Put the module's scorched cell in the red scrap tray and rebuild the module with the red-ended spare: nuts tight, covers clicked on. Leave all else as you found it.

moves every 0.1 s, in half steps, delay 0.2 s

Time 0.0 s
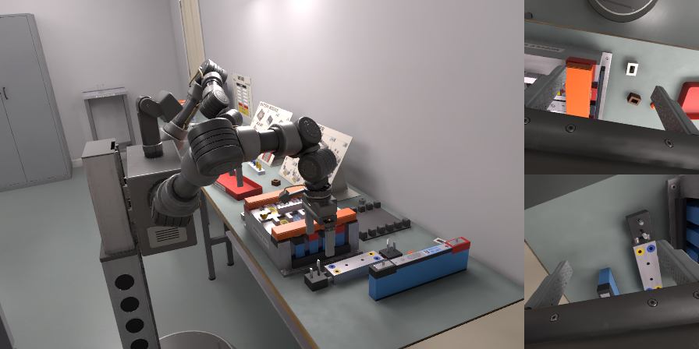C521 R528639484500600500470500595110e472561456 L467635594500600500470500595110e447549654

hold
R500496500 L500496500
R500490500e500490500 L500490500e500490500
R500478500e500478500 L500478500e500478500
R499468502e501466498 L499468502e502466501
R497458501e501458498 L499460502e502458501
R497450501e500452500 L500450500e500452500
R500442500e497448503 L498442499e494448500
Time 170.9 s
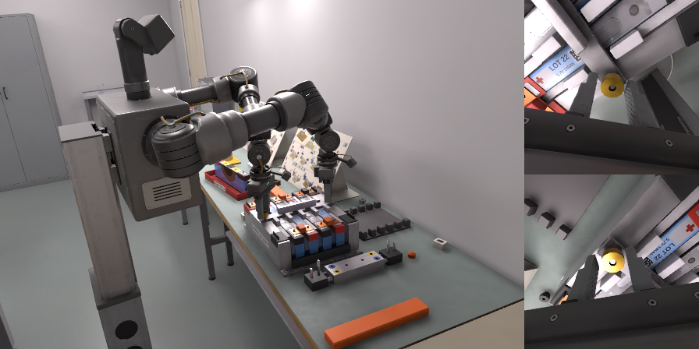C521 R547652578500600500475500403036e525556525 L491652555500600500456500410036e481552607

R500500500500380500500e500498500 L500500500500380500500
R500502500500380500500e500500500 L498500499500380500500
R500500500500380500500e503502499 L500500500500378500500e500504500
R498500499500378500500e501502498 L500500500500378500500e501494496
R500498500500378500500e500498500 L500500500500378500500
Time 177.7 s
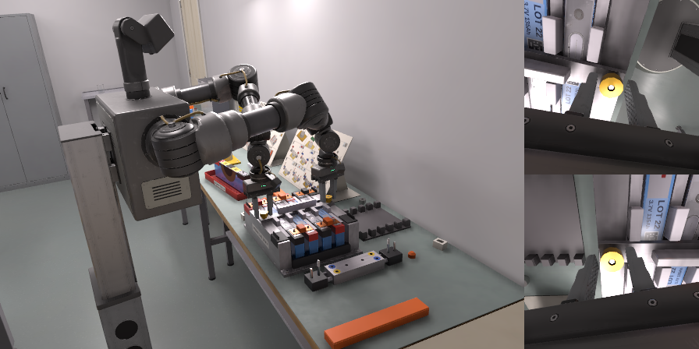C521 R547653578500600500423500436036e525557525 L491653555500600500412500453036e481551606

R500500500501378498500e500500500 L500500500502378501500
R500500500500378500500e503502499 L500500500500380500500
R500500500500378500500e500500500 L500500500500380500500
R500502500500380500500e500502500 L500502500500380500500
R500498500500380500500e500498500 L500500500500380500500e500502500
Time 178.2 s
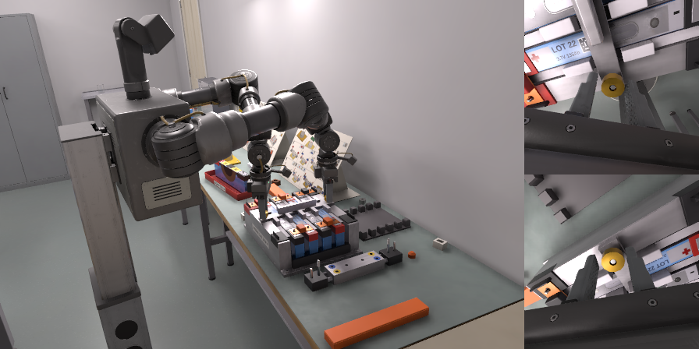C521 R547652578500600500517500401036e525556525 L491652555500600500496500400036e481556608

R500498500500380500500e500500500 L498500499500380500500e500492494
R500500500500380500500e500498500 L498500499502380501500
R500500500500378500500e500498500 L501500498502378501500e502506501
R500500500500378500500e500500500 L500500500500378500500e501494498
R500500500500378500500e500500500 L500500500500378500500
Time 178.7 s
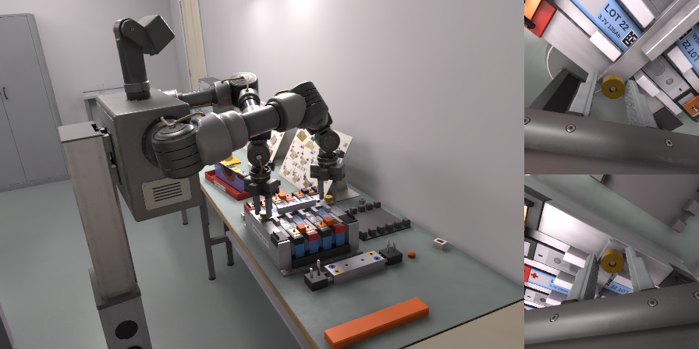C521 R547652578500600500594500465036e525556525 L491652555500600500584500446036e481558609

R500500500500380500500e500500500 L500500500500378500500
R500500500500380500500e501502498 L500500500500380500500e501498498
R500500500500378500500 L500500500500378500500e500490500
R500500500500382500500e497484501 L500498500500382500500
R498498499500402500500 L498500499500402500500
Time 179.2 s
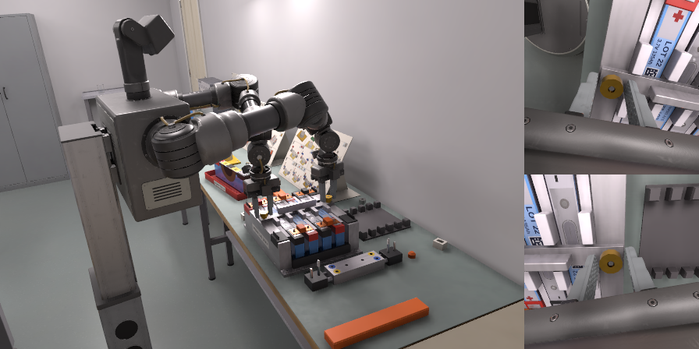C521 R547652578500600500578500563036e525556525 L491652555500600500589500546036e481558609

R498498499500428500500 L498500499500428500500
R500500500500460500500 L500500500500460500500
R500500500500484500500 L500500500500484500500
L500500500
R500500500500500500476 L500500500500500500476
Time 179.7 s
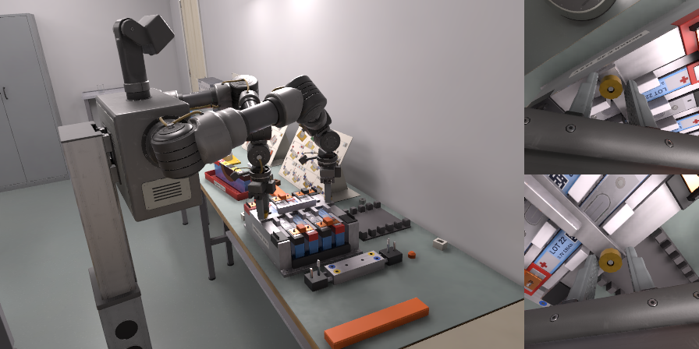C521 R547652578500600500514500599036e524553525 L491652555500600500534500594036e481560610

hold
hold
hold
hold
hold
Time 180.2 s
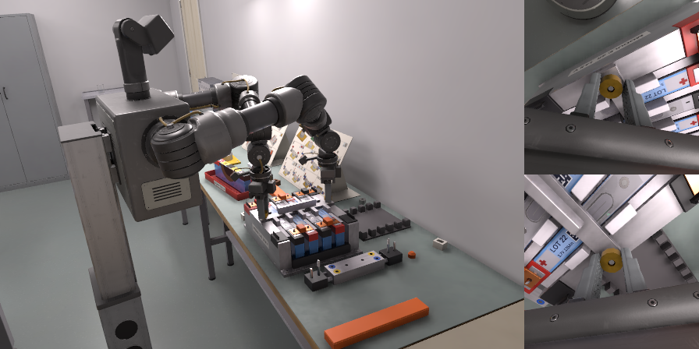C521 R547652577500600500513500599026e524553526 L491652555500600500533500594029e481560610

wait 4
L499500504
hold
hold
R499500502500528500500 L499500504500528500500
R499500502500560500500 L499500504500556500500
R501500503500588500500 L499500504500584500500e500480494
R500500504500604500500 L499500504500598500500
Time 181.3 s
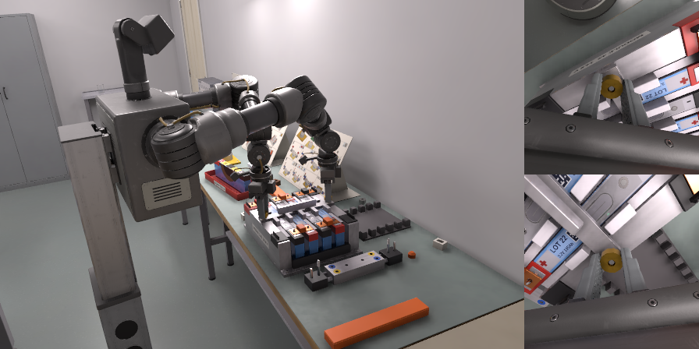C521 R547652577500600500518500598025e524553526 L491652555500600500538500593025e481560610

R500500504500610500500 L499500504500606500500
R500500504500612500500 L499500504500608500500
R499500504500614500500 L499500504500610500500
R499500504500616500500 L499500504500610500500e500476489
R499500502500616500500 L497500503500610500500
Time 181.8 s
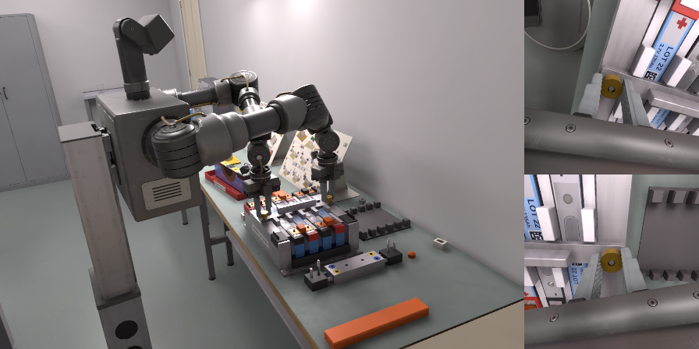C521 R547652577500600500580500560025e526559524 L491652555500600500589500545025e481556608

R499500502500614500500e505518498 L497500503500610500500
R499500502500614500500e501508498 L497500503500610500500
R499500504500614500500e499500502 L497500503500610500500
R499500504501614498500 L497500503500612500500
R499500504500612500500e501498503 L497500503500610500500
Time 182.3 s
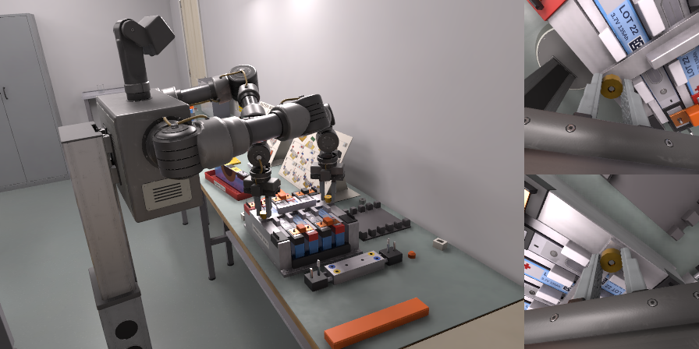C521 R547652577500600500591500459025e527564523 L491652555500600500585500448025e481551606

R499500502500612500500 L497500503500608500500
R499500502500612500500e499498502 L497500503500608500500e498476484
R499500502500614500500e502498501 L496500505500610500500
R499500502500614500500e499494502 L496500505500610500500
R499500502500612500500 L496500505500608500500e498496499
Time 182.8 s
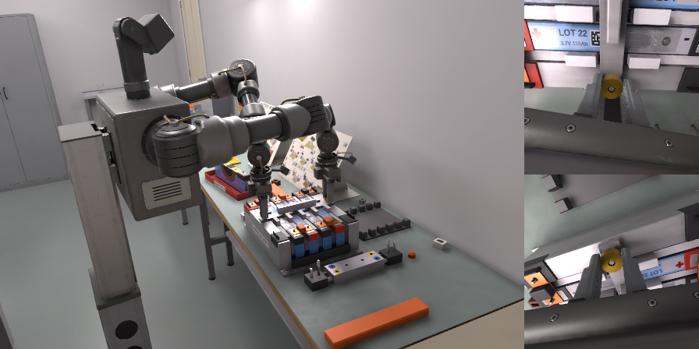C521 R547652577500600500517500402025e527564523 L491653555500600500509500400025e481546603

R499500502500612500500e499504502 L496500505500610500500e496506505
R499500502500612500500e502496501 L496500505500610500500
R499500502500612500500e497492503 L496500505500610500500e498492493
R499500502500612500500e497498503 L496500505500610500500e498504506
R499500502500614500500e499502504 L496500505500610500500
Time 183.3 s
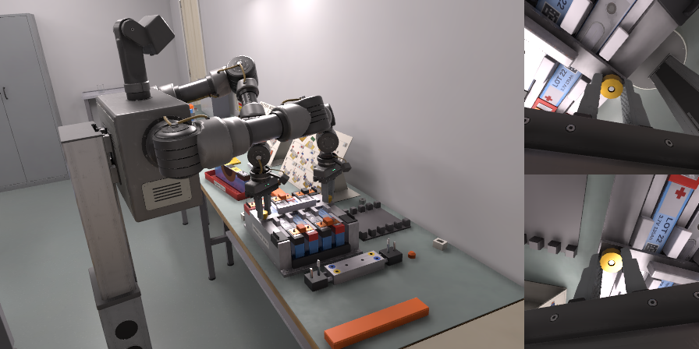C521 R547652577500600500429500430025e527564523 L491653555500600500426500433025e481543601

R499500502500614500500e499498502 L498500506500610500500e499500502
R499500502500610500500e497498503 L498500506500606500500e498506506
R499500502500594500500 L498500506500592500500
R499500502500572500500 L498500506502570501500
R499500502500542500500 L499500504502542501500
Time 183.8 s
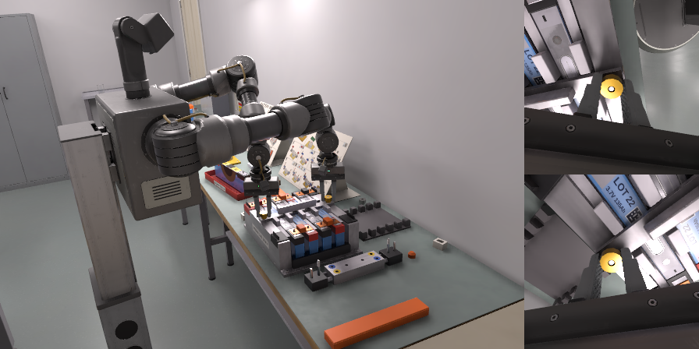C521 R547652577500600500401500517025e527563523 L491653555500600500401500517025e481544602

hold
R497500501500506500500 L496500500500508500500
hold
hold
R497500501500502500511 L496500500500502500511
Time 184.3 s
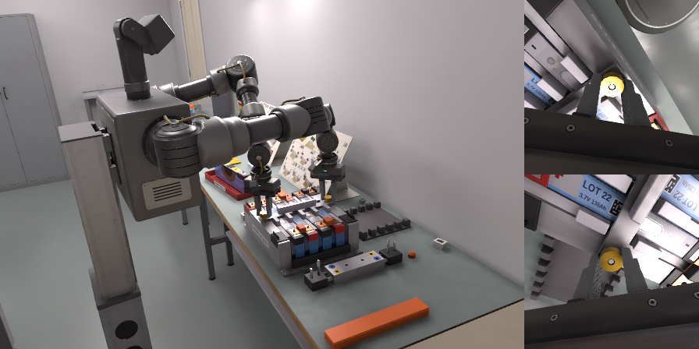C521 R547652578500600500412500547027e527565523 L491653555500600500411500546027e480543601

hold
hold
R500498500
R500490500e500480500 L500490500
R503474499e501462498 L500474500
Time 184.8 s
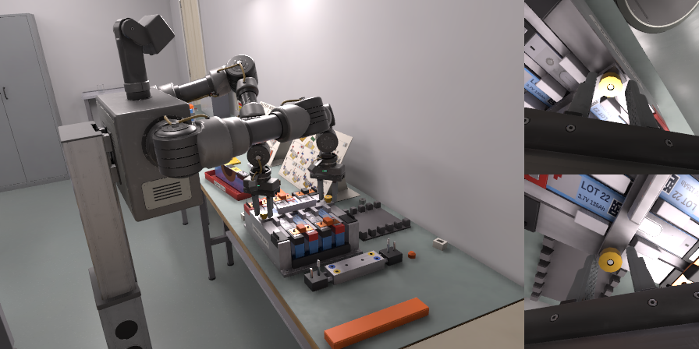C521 R547653578500600500412500548038e527565523 L491653555500600500412500547038e480543601

R501450498 L500450500
R499428497 L500430500
R499430487500494500525e508444479 L500432511500498500524
R501454468500482500500e518452464 L503456531500492500500
R507482438499466502500e535466436 L511482560500484500500
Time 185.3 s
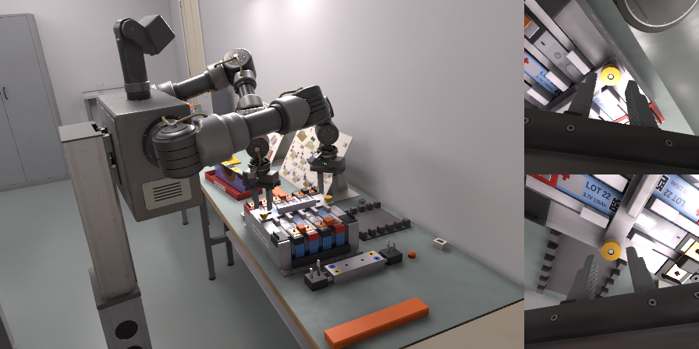C521 R547644578500600500412500548038e527557522 L491644555500600500412500548038e478536602

R512496408499448502500e548472409 L518496593499476502500
R515500384499434502500e550468386 L523500614499470502500
R514500368500424500500 L523500629500466500500
R513498361500422500500 L523498635503464499500
R511498361500422500500 L522498637502464501500
